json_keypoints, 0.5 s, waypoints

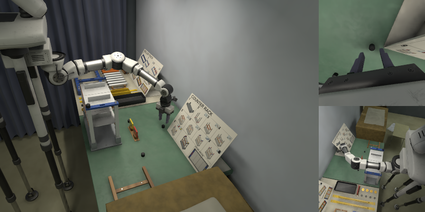R 829 -205 64, 0 1 -100, 51 -86 -1, 44. Base. Camera 310 -1211 908, 36 76 -55, 92 -39 6
{"arm": {"points": [829.4, -206.1, 183.7, 812.8, -177.7, 63.9, 845.5, -233.3, 63.6]}, "base": [0.0, 0.0, 0.000]}

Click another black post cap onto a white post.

{"arm": {"points": [828.9, -205.8, 134.0, 812.4, -177.3, 14.2, 845.1, -232.9, 13.9]}}
